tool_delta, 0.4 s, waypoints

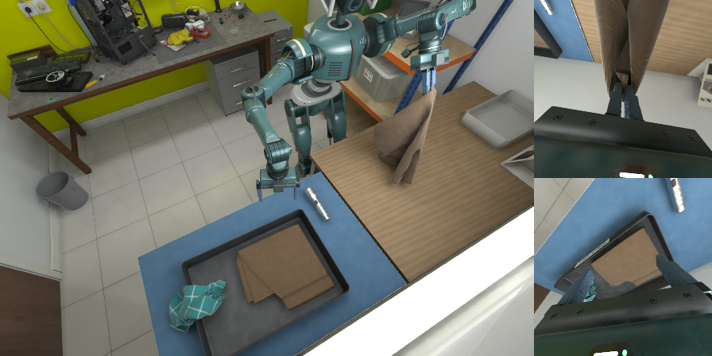R 5 763 415, 0 99 -17, 100 0 3, 110. L 540 589 732, 17 81 -57, 95 2 31, 7. Base. Camera 1021, -4 84 54, 100 4 0

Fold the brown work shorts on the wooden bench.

R500500500500500500500 L458486448502483504501
